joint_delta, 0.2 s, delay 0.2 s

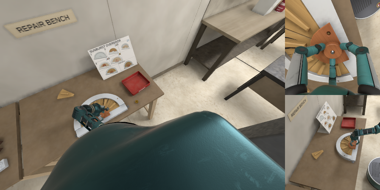R joints -18 22 66 -40 -84 -94, 510 66 897, 0 0 -100, -43 90 0, 46, tips 0 -31 152, 27 16 152, -28 16 152. Torso joints 842. Base. Head -37 61. Camera 83 -40 1719, 39 -30 -87, -60 -80 0

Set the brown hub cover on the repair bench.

R506488602504435438485t500516494i480488491m519489492 B500500500
